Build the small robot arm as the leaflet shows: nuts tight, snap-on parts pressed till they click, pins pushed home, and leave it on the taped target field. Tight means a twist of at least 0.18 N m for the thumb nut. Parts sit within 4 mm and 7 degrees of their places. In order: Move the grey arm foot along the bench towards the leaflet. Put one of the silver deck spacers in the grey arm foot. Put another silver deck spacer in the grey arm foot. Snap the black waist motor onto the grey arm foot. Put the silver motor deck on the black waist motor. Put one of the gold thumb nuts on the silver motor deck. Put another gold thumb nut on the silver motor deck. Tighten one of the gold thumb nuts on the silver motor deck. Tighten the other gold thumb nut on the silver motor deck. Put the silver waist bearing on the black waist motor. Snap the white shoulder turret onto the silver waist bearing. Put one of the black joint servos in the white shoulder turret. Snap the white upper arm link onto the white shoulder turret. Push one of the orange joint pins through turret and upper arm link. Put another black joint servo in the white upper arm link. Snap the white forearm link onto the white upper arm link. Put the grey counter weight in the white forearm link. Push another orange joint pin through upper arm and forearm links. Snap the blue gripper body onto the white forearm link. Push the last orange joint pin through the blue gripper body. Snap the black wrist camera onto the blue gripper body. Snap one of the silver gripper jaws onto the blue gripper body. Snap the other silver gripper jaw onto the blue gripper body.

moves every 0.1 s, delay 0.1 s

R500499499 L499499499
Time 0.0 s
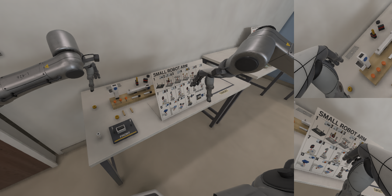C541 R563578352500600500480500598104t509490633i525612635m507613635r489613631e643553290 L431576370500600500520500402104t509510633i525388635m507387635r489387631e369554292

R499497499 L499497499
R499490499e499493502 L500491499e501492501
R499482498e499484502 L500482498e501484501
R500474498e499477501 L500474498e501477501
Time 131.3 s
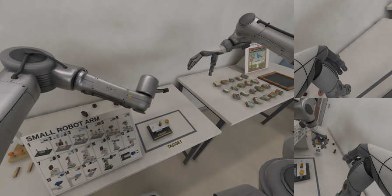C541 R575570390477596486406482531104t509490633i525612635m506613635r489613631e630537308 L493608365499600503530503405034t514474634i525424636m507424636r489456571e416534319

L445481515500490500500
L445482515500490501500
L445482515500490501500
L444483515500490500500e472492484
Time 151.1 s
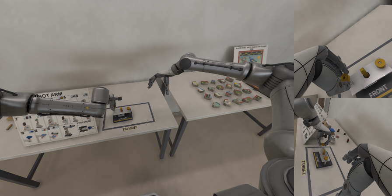C541 R517599384481596481414493550104t509490633i525612635m506613635r489613631e615547325 L441633379500600504523503403017t516468634i526434635m507434636r489453560e379551301

L500507498t499485496
L500507499t499485496
L500506499t499485496
L500505499t499485496
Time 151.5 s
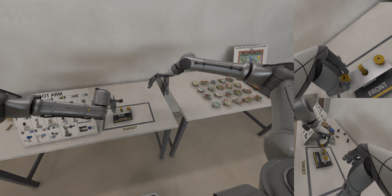C541 R517599384481596481414493550104t509490633i525612635m506613635r489613631e615547325 L441636378498600503523504403017t516468634i526434635m507434636r489453560e380553302

L500505499t499485496
Lt499485496
L500501499t499485495
Lt499485495
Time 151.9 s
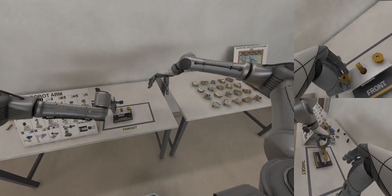C541 R517599384481596481414493550104t509490633i525612635m506613635r489613631e615547325 L441638378498600503523504403017t516468634i526434635m507434636r489453560e380555302

Lt499485495
Lt499485496
L499500499t499485496
L499502499t499485496
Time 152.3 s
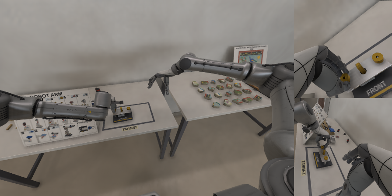C541 R517599384481596481414493550104t509490633i525612635m506613635r489613631e615547325 L441639378498600503523504403017t516467634i526434636m507434636r489453560e380555302

L500503499t499485496
L500503499t499485496
L499502499t499485496
Lt499485496
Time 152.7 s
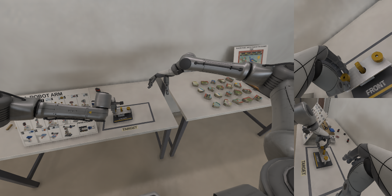C541 R517599384481596481414493550104t509490633i525612635m506613635r489613631e615547325 L441640378498600503523504403017t516468634i526434636m507434636r489453560e380556302

Lt499485495
Lt499485495
Lt499485496m500507497
Lt499485496
Lt499485496
Rr500495501 Lt499485496i499508498
Rr499471498 Lt499485496
Ri501500500r499437474 Lt498485496
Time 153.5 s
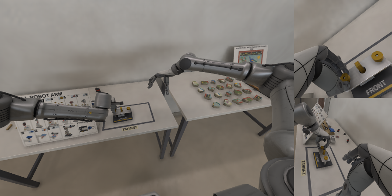C541 R517599384481596481414493550104t509490633i525612635m506613635r489610632e615547325 L441640378498600503523504403017t516467634i526434636m507434635r489453560e380557302

Rr501439447 Lt498485495
Rr505466447 Lt499485495
Rr502492470 Lt499485495
Rr499498492 Lt499485495
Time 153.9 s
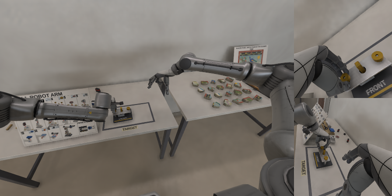C541 R517599384481596481414493550104t509490633i526612635m506613635r490544579e615547325 L441640378498600503523504403017t516467634i526434636m507434635r489453560e380557302

Rr500500495 Lt499485496
R496502499500501500500t501505501i500497501m500497500 Lt499483495i498509497m499508497
R489508499499504501500t501508501i500493501m500494500 L499499499498500499500t499483495
R481516499497508501500t502510500i500490500m500491500r500500499 L499500499496508498500t499483495
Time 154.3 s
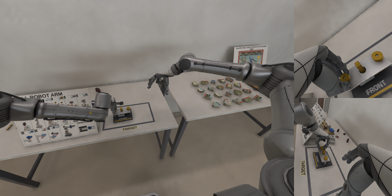C541 R516600385481596481414493551102t509493634i526611635m506611635r489544572e615547325 L441640378498600503523504403017t516467634i526434636m507434636r489453560e380557302

R474523499496511502500t502510500i500490500m500490500 L499500499497529499500t499483495i498510497e490488493
R469528499496514503500t502510500i500491499m500489500 L499500499499547500500t499483495
R466531498495516504500t501504500i500496500m500495500 L499500498500555500500t499483495i498509497e494471495
R465531498495517505500t501504500i500496500m500495500 L499500498500548499500t499489497i499506498m500505498
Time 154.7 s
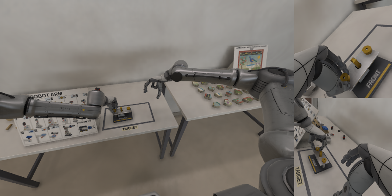C541 R505610385474594479424494565076t511506634i526597635m506598635r489544571e611552329 L441640378499600500478500402017t516467634i526435636m506434635r489453560e377552299

R465532499495517506500i500499500m500499500 L499499499500528499500t500498500i500501500m500501500
R466532499496518506500t500507500i500496500m500496500r500500499 Lt500501500i500499500m500499500
R466532498496518506500t500501500i500499500m500498500r500499500
R466532498496518507500t500503500i500498500m500498500r500500499 L499500498500491500500t500500499i500499500m500499500
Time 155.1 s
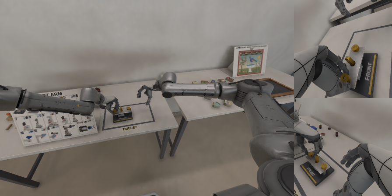C541 R490623385463590479443495582068t512510634i526594636m506595635r489543571e603566332 L441640378500600500447500415020t515469634i526433636m506433636r489453560e378542300

R466533498497518507500t500498500r500500501 L500500498500470500500t500501500i500499500m500499500
R466534498498518507500 L500500498500452500500t499504500i500496500m500496500e499536500
R466534497498517507500 L500499499501443500500i499493499m500494499r500502504
R469533497498516506500e465553486 L501499500501441500500t500502500m500495499r500501505e525523520
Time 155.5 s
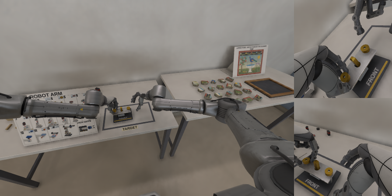C541 R476636385450585485464496593068t512509634i526593636m506594635r489543572e593589330 L440640378500600500491500400025t515471634i527430636m506430636r489453560e376551298

R475530498499513505500t500499500i500501500 L501499500500441501500i499498500m500498500r500501506
R481526498500509504500 L502499499500441501500t501496500i500504500m501504500r500502508e543515529
R487522498 L502499499500441501500t501495500
R492517498 L502498499500450502500t501495500i500506500m500505500
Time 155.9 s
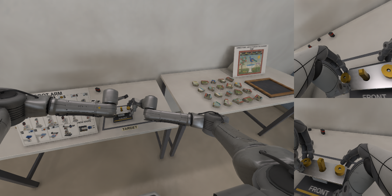C541 R466647384443582491479496598069t512508634i526594636m506594635r489543572e581607325 L440640378502600500568499426026t515471634i526428636m507429635r489456569e387559306

R496512499 L501499498499471502500t500501500i500505500m500505500
R499508499 L501499499t500501500i500505500
R500507498 Li500501500m500505500
R500508498 L500499500500508501500t500497499i500502499m500501499e497495499
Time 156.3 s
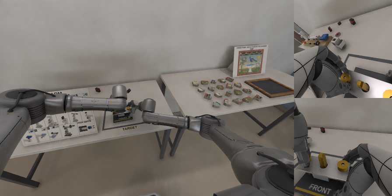C541 R464651384443581492480496598070t512508634i526594636m506594635r489543572e578611323 L440640378500600500589500455022t515471634i526433636m507433635r489456571e397563312

R500508499 L500499500500530500500t501491498i499505498m500504498r500500498
L500499500500549500500t501485496i498509497m499506497r500500497e467485483
Rm500499500 L500499499500558500500t501488497i499508498r500500497
L500499499500560499500t501487497i499509498r500500497e461486474
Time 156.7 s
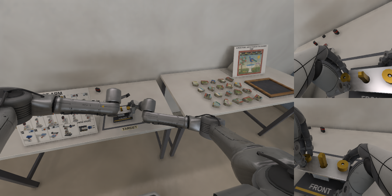C541 R464652385443581491480497598069t512508634i526594636m507594635r489543572e578611323 L440640379499600500560500420018t516468634i526433635m507434635r489456569e390560309

L500499499500560499500t501486496i499509497m500507497r500500497e466485476
L500499499500560499500t501486496i498510497r500500497
Re498508496 L500499498500560498500t500486496r500500497e488471490
L500498499500551498500t500492498i499506499m500505499r500500499
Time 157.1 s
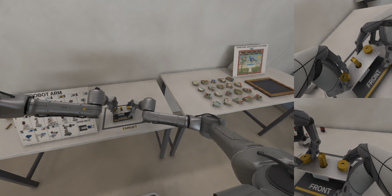C541 R464650385443582491480497598069t512508634i526594636m507594635r489543572e578610324 L441639379498600499480499402017t516467634i526433635m506434635r489456565e377551300

Rm500500501 L500498499501528498500t500499500i500501500m500501500r500500501
Lt500501500i500500499m500500499r500500502
Lt500501500i500499500m500499500
L500500499499491500500
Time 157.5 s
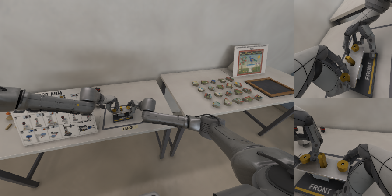C541 R464651385443582491480497598069t512508634i526594636m507594635r489543572e578610324 L440639379500600501447500415020t516468634i527432636m506433635r489456566e377543300

L500500499499471500500t500501500i500499500m500499500
L500500499500452500500t499503500i500497499m500497499e499536500
Rt500499501m499500500 L499499500501443500500i500496499
L501499501501441500500m500498499e525523519
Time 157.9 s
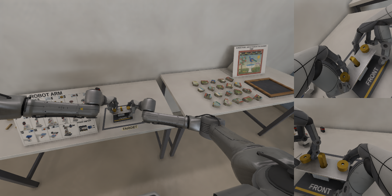C541 R464651385443582491480497598069t512508634i526594636m507594635r489543572e578611324 L440640378500600499490499400024t515470634i527429635m506430635r489456566e376552299

L501500500500440501500i499497500m500498500r500500502e534517525
L501499500500440501500t500497500i499502500m501502500r500500505
Rt500498500 L500500500500441502500t501495500i499504500e545516527
Rt500504500i500497500m500497500r500500499 L500499500500449502500m500504500
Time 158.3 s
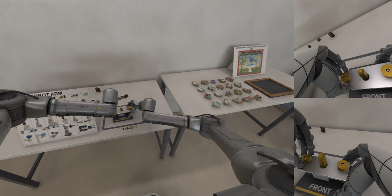C541 R464651385443581491479497598069t512509634i526594636m507594635r489543572e578610324 L440639379502600500567499426025t515470634i526428635m507429635r489457570e386560307

Rt500510499i500494500m500494499r500500497 L501499499500471502500t500501500i500504500m500504500
Rt501514499i499493500m500493499 Li500504501m500504501
Rt500511500i500497500m500496500r500500497 L499499500499498501500i500504500m500504500
Rt500507500i500501500m500500501r500500497 L500500500499508501500t500497500i499501500m500500499
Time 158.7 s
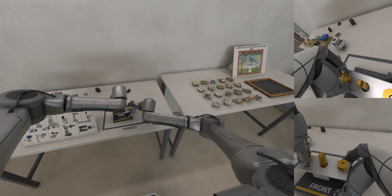C541 R464651384443582491479497598059t512513634i525588636m507589634r489543569e577611324 L440640379501600501589500454021t515470634i526432636m507433636r489456571e396564312

Rt499500500i500503500m500502501r500500497 L500500500500530501500t501490498i499503498m500502498r500500498e482491492
Rt499499500i500503500m499503501r500500497 L500500500501549500500t501484496i499506497m500505497r500500497
Rt499498500m499504500r500501498 L499499500500557499500t501488497i499506498r500500497e458484475
Rt499497500i500502500 L499499500500559499500t501487496i499506498r500500497
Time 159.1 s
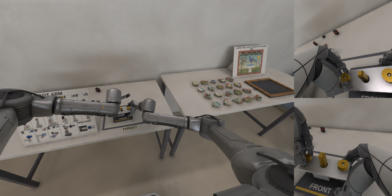C541 R464652385443581491480496598059t513514634i525590636m507588635r489543565e577611323 L440640379499600500559500419018t516467634i526432635m507434634r489456569e390561309

Rr500501501 L500499500500559499500t501486496i499507498m499506498r500500497e467482476
Rt499496501m500503501r500500502 L500499499500560499500t501485496i499508498m499507498r500500497
Ri500501500r500500503 L501499499500560499500t501485496r500500497e488469491
L501499499500551498500t500486496r500499497
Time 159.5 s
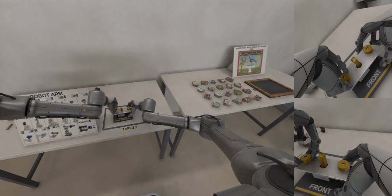C541 R464652385443581491480496598062t513513634i525592636m507591635r489544566e578611323 L441640379498600499480499402017t516467634i526432635m506434635r489456565e377553300

Rt499496500r500500502 L500498500501529498500t500486496r500499497
Lt500486496r500499497
Rr500499501 L501498499500501499500t500486495r500499498
Rr500499501 L501499499t500486496
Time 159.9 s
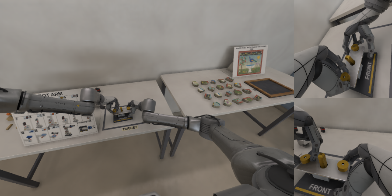C541 R464652385443581491480496598063t512513634i525592636m507592635r489544568e578611323 L440640379500600501446500416017t516467634i526432635m506434635r489455561e377544300

Lt500486496r500498499
Lt500492498i499505498m500504498r500499500
Lt500499500i500501500m500501500r500501500
L501499499500499500500t500501500i500499500m500499500
Rr500500501
L501500499499491500500i500499500m500499500
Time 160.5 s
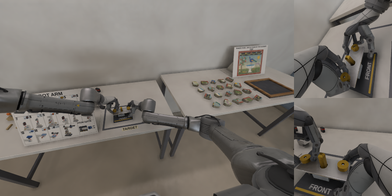C541 R464652385443581491480496598063t512513634i525592636m507592635r489543569e578611323 L440640379500600501446500416020t516468634i526431636m506433635r489455561e377544300

L501500499499470500500t500501500i500499500m500499500
L500500499500452500500t500503500i500497500m500496500e498536498
L499499500501443500500i500497500
L501499501501441501500t500502500e526524520
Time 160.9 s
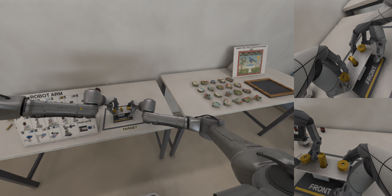C541 R464652385443581491480496598063t513513634i525592636m507592635r489543570e578611323 L441640378500600499480499402023t515469634i526429636m506430635r489455561e375553298

L501500501500440501500m500498500r500501504e535517526
L501500500500440501500t500497500i500504500m501503500r500502511
L500499500500440502500t501495500i500506500m501505500r500501510e547517528
L500499499500449502500i500506500
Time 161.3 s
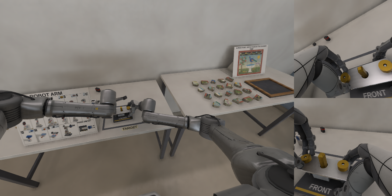C541 R464651385443581491480496598062t513514634i525592636m507592635r489543570e578611323 L440639379502600500559499419026t515471634i526428636m506428635r489457565e386560307

L501499499500470502500t500501500i500506500m500505500
Li499502500m500505500
Lt500497499i499503499m500501499
L499500499499508501500t501489498i498506498m500504498r500500498
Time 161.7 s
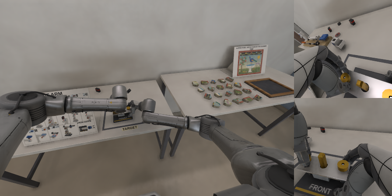C541 R464652385443581491480496598063t512513634i525592636m507592635r489543570e577611323 L440640379501600501589500455021t515470634i527433636m507433636r489456571e396565312

L500500500500529501500t502483496i498509497m500506497r500500497e479490490
L499499500500549500500t501483495i498511496m500508496r500500497
L499499499500558500500t501484495m500508496r500500497e459484476
L499499499500559499500t501484495r500500497
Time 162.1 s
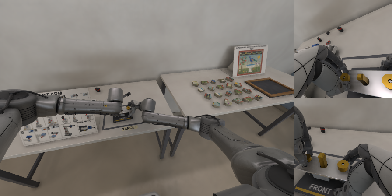C541 R464651385443581491480496598062t513514634i525592636m507592635r489543570e577611323 L440639379499600500567500426017t516467634i526433636m507434635r489456569e389561308

L499499499500559499500t501484495m499508497r500500497e465483474
L499499499500560499500t501484495r500500497
L500500499500560499500t501484495r500499497e488469491
L500499499500551498500t500490497i499506498m500505498r500500499
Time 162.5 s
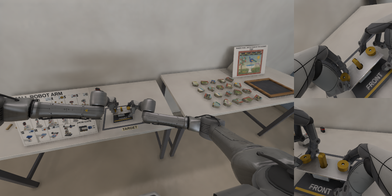C541 R464652385443581491480496598063t512513634i525592636m507592635r489543570e578611323 L441640379499600499490499400017t516467634i526433635m506434635r489456565e377555299

L499498500501528498500t500499500i500501500m501501500r500500501
Lt500501500i500499500m501500500r500501502
Lm500499500
L500500499500491500500t500501500i500499500r500500501
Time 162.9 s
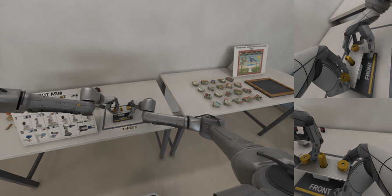C541 R464651385443581491480496598063t512513634i525592636m507592635r489543570e578611323 L440639379500600500447500415019t516468634i526432636m507433635r489456565e376545299

L501500499499471500500t500501500m500499500e495528497
L500500499500452500500t499504500i500497500m500496500
L500500500501442500500i499496499m500496499e512531509
L500500500501441501500t500502500
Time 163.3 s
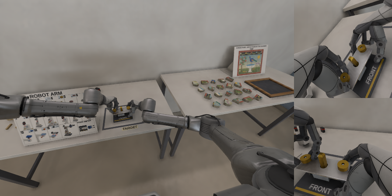C541 R464651385443581491480496598063t513513634i525592636m507592635r489543570e578611323 L441639379500600499480499402023t515470634i526430636m506430636r489456566e375553298

L501499501500441501500t500499500i500498500r500500501e534517525
L501500500500440501500t500497500i500503500m501502500r500500506
L501499500500440502500t501495500m501503501e546517527
L501499499499450502500i500505500m500503501r500500504
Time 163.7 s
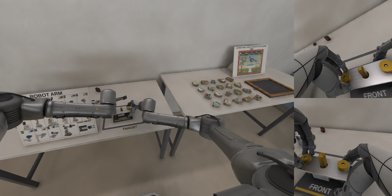C541 R464651385443581491480496598063t513513634i525592636m507592635r489543570e578611323 L440639379502600500560499420027t515471634i526427635m506428634r489457568e386562306

L501499499499472502500t500501500i500504500m500504500
Lt500501500i500504500m500505500
L500500500500498501500i500499500m500505500
L500500500500508501500t500498500i500501500m500501500
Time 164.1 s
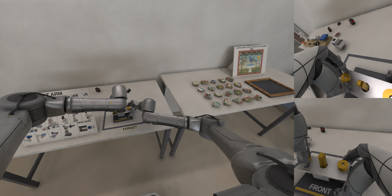C541 R464651385443581491480496598063t512513634i525592636m507592635r489543570e577611323 L440640379501600500589500454022t515470634i526432635m507433635r489457571e396566312

L500500500500529501500t501491498i499503499m500502498r500500499e479489490
L500500500500549500500t501485496i499507498m500505497r500500497
L499499499500558499500t501484496i499508498m499507497e459484476
L499499499500559499500t501484495m499507497r500500497
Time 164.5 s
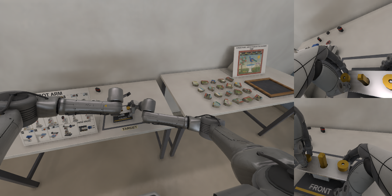C541 R464651385443581491480496598063t513513634i525592636m507592635r489543570e577611323 L440640379499600500567500426019t515468634i525433635m507434635r489456570e389563308

L500499499500559499500t501484495i499509497m500508497r500500497e466483475
L500499499500560499500t501484495i498510497m500508497r500500497e474478480
L500499499500560499500t501485496r500500497e487468492
L500499499500550498500t500491498i499506499m500505499r500500499
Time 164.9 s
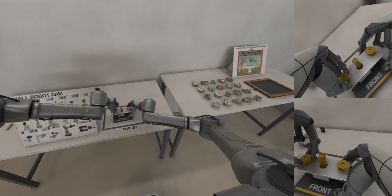C541 R464652385443581491480496598063t512513634i525592636m507592635r489543570e578611323 L441640379498600499490499401017t516467634i526433635m507434635r489456566e376555299

L499498500501528498500t500499500i500501500m500501500r500500501
Lt500501500i501500500m500500499r500500502
Li500499499m500499499
L500500499499491500500t500501499i500499499
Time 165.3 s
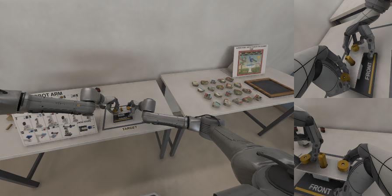C541 R464651385443581491480496598063t512513634i525592636m507592635r489543570e577611323 L440640379500600501447500415019t516468634i527432636m506433635r489456566e376546299

Re497505497 L501500499499471500500m500499500e496526496
L501500499500452500500t500503500i499497500m500497500
L500499500501442500500e512533509
L501499500501440500500i500498500m500498500
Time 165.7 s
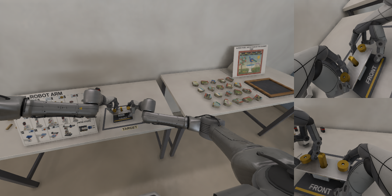C541 R464651385443581491480496598063t512513634i525592636m507592635r489543570e578611323 L440640378500600499480499402023t515469633i527430635m506430635r489456567e375554298

L501499501501441501500t500500501i500499500m500498500r500500501e536518526
L501500500500441501500t500498500i500503500m500502500r500500505
L501500500500441501500t501496500i499504500m501504500e547516528
L502501498499450502500t500499500i499505500r500500503
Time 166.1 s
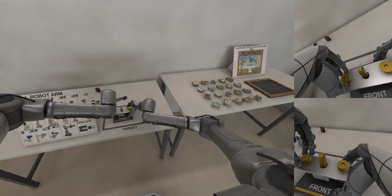C541 R464652385443581491480496598063t512513634i525592636m507592635r489543570e577611323 L440640379502600500559499420026t515471634i526428635m506428635r489457568e386563306

L502499500499471502500t500501500i500505500m500504500
Li500505500m500504500
Lt500497500i500501500m500501500
L500499499500508501500t501490498i499503498m500503498r500500498
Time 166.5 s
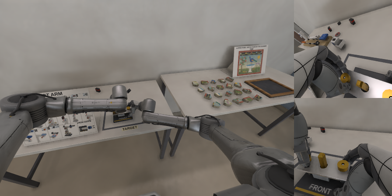C541 R464652385443581491480496598063t512513634i525592636m507592635r489543570e577611323 L440640379501600500589499455021t515471634i526433636m507433635r489456571e396567311

L500499499500530501500t501484496i499506497m499505497r500500497
L499499500500549500500t501484495i499508497m499507497r500500497e464484482
L499499499500558500500t501484495i499509497m500508497r500500497
L499499499500559499500t501485496r500500497e460482474
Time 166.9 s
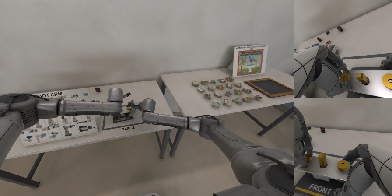C541 R464651385443581491480496598063t513513634i525592636m507592635r489543570e577611323 L440640379499600500567500426018t516467634i526433635m506434634r489456569e389564308

L499499500500560499500t501485496i498509498r500500497
L500499499500560499500t501485496r500500497e475479481
L500499499500560498500t501485496r500499497
L500499499500551498500t500485496r500499497e501463501
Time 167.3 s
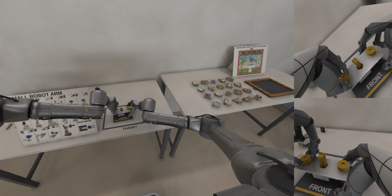C541 R464651385443581491480496598063t513513634i525592636m507592635r489543570e578611323 L441640379498600499490499401017t516467634i526433635m507434635r489456565e376555299

L500499499501529498500t500486496r500499497
Lt500486496r500499498
L500499499t500485495
Lt500486496r500498499
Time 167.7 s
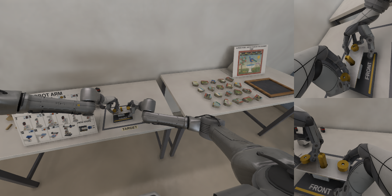C541 R464651384443581491480496598063t512513634i525592636m507592635r489543570e577611323 L440640379500600501446500416017t516467634i526433636m507434635r489455561e376546299

Lt500491497i499506498m500505498r500499499
Lt500499500i500501500m500501500r500501500
Lt500501500i500499500m500499500
L500499499500499500500r500501501
L501500499499491500500t500501500i500499500m500499500
L501500499499470500500t500501500e496529496
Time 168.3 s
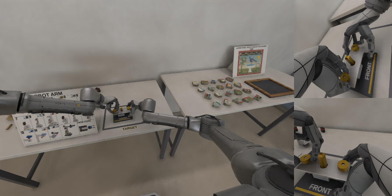C541 R464651385443581491480496598063t512513634i525592636m507592635r489543570e578611323 L440640379500600500448500415021t515468634i526431636m507432635r489455561e376547299

L500500499500452500500t499504500i500496500m500496500e501536500
L499500500501443500500t500503500m500496499
L501500501501441501500e525524519
L501500501500440501500i499498500m500499500r500501504
